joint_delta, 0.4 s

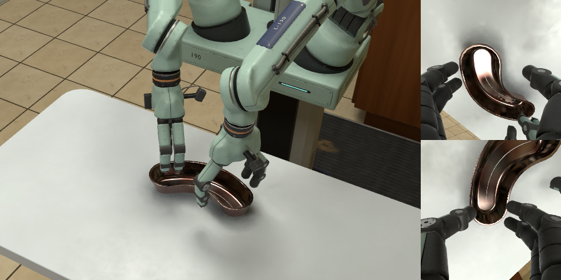R joints -28 45 -9 89 -25 47 -21, 666 8 87, 20 15 -97, 77 59 25, 48, tips 0 -36 177, 15 34 178, -15 34 178. L joints -10 46 -5 76 -33 73 146, 681 163 77, -4 -8 -100, 89 -46 0, 105, tips 0 65 177, 15 -63 178, -15 -63 178. Torso joints 541. Camera 1564 529 1027, -69 -32 -65, -46 89 4

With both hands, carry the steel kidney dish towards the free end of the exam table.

R509496498566507430521488t500507500i500493500m500493500 L494492497571521429548498t500499500i500502500m500502500
